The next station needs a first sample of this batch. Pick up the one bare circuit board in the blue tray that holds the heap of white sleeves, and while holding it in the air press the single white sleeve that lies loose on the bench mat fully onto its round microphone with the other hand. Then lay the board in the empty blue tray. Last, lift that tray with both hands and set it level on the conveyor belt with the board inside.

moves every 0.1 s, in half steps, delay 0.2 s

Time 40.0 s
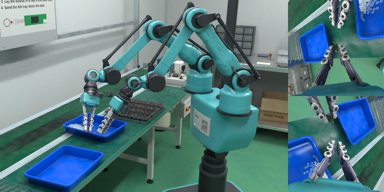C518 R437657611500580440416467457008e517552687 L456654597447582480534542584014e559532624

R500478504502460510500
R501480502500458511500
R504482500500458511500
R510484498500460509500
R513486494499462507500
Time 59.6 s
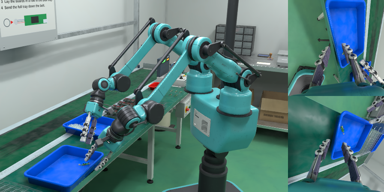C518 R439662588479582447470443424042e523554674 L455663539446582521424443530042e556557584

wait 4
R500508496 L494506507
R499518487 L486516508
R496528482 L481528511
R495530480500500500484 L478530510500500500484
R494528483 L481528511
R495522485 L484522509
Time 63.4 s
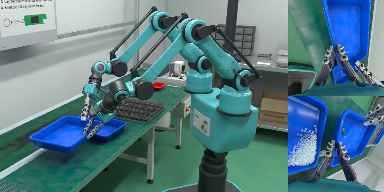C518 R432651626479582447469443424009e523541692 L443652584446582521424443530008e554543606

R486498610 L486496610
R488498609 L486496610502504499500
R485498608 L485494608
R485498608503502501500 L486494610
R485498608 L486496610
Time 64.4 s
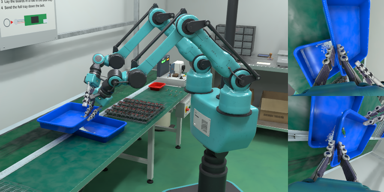C518 R425651676478582447467442425009e521538713 L435652634447582521424443531008e551540627

R487498607 L485494608
R487498607 L485494608
R486498605 L487496607502504499500
R486498605503502501500 L485496608
R486498605 L485496608
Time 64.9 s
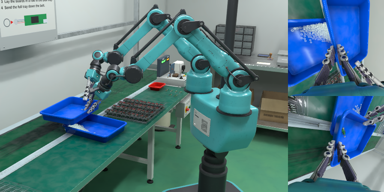C518 R421651700478582447467442425009e519540724 L431652658447582522425443532008e549541638

R487498607 L486496610
R487498607 L486494610
R486498605 L487494607501504502500
R486498605 L485494608
R486500605502500504500 L485496608
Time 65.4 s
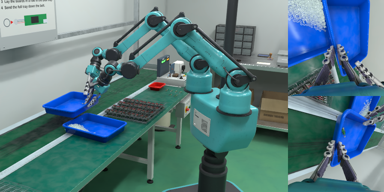C518 R418651725478582447466443425009e518544735 L427652683447582522425443533008e547545649

R486502605 L485498608502504499500
R486514601501502502500 L487510602
R488528591 L489526593
R490548566 L492546570503504501500
R496564539 L497560541
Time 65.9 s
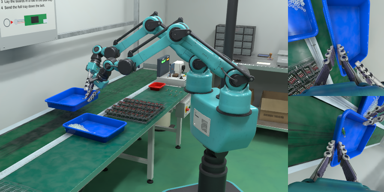C518 R414652749477582447465442426009e515551746 L423653707448582522425443533008e544552660

R498568516 L499564518
R501562502 L502558505
R501550497 L504546500
R501540497 L504536498
R501530497 L504524498
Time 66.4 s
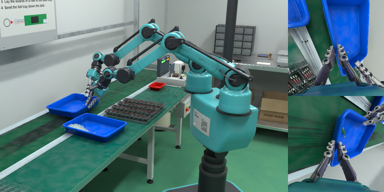C518 R413666757476582447465442426009e511562752 L422667715447582523425442534008e540564665

R500522496 L504516498
L504508498
R501502497
hold
hold
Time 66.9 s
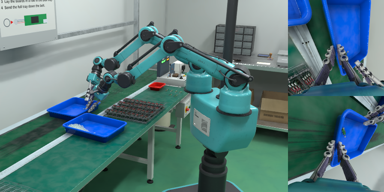C518 R413672757476582448466442426009e509567753 L422672715447582523426442534008e538568666

R501498497502500499533 L502498499501500497533
hold
hold
R501496497
hold
hold
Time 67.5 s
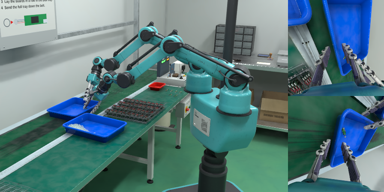C518 R413672757476582448465443426042e509567752 L422673715448582524425443534042e538568666

R503494501 L504494498
R505484506 L511484495
R509470516 L518470492
R515452524 L527452488
R518436529499500503540 L533436485501500502540
R517422527501500502540 L531422486500500500540
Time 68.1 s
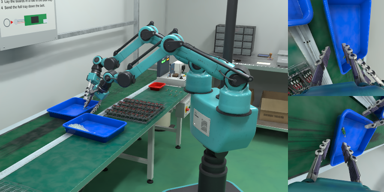C518 R413670758476582448465443425042e510566753 L423671714448582524425443534042e539566666

R513412523500500500540 L526412488500500500540
R508414514500500500540 L516416493500500500540
R506424508500500500540 L510424493500500500540
R504438505500500500534 L506438495500500500524
R503452503 L507452497
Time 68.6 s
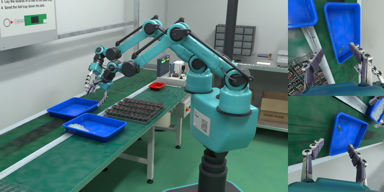C518 R416654763476582448466443425082e515556753 L429654712448582524425443534091e546551662

R503470503 L505470498
R504484500
hold
L502496499
R502496499
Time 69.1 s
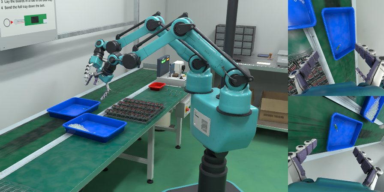C518 R416645764476582448466443425116e518552752 L430645711448582524425443534115e550546661

hold
hold
L504496498
R503496497 L505496496
hold
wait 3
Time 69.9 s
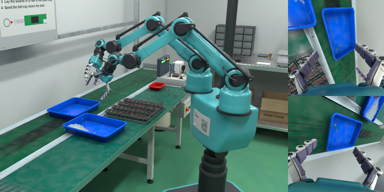C518 R416645764476582448466443425116e518552752 L430645711448582524425443534115e550546661

hold
hold
hold
hold
hold
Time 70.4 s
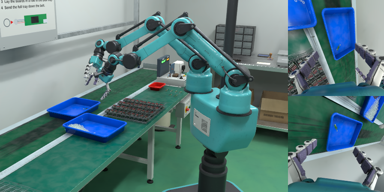C518 R416645764476582448466443425116e518552752 L430645711448582524425443534115e550546661

hold
hold
hold
hold
hold
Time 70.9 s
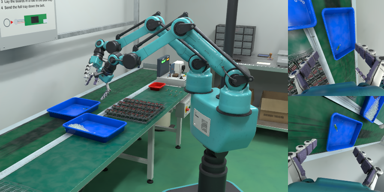C518 R416645764476582448466443425116e518552752 L430645711448582524425443534115e550546661

done
